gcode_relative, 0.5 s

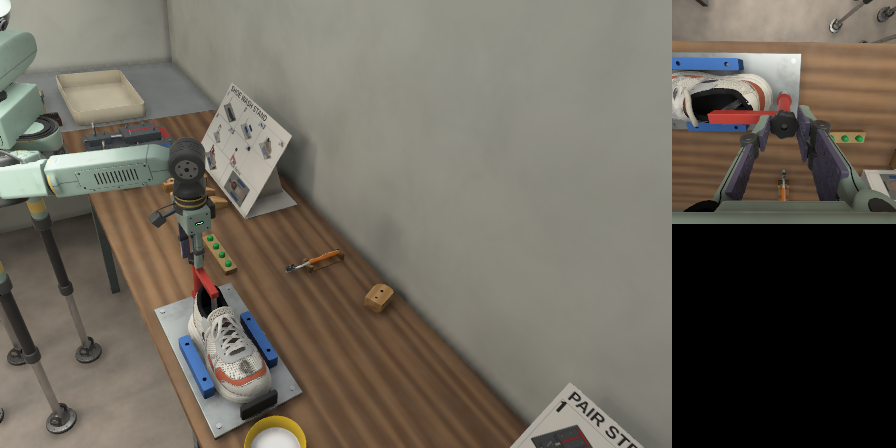R 664 -305 182, 0 0 -100, -50 87 0, 33. Base. Camera 826 -1104 916, 14 78 -61, 99 -8 13

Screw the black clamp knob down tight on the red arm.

G91 G1 X-0.3 Y0.2 Z-0.1 A0.0 B0.0 C-0.1 S47.3
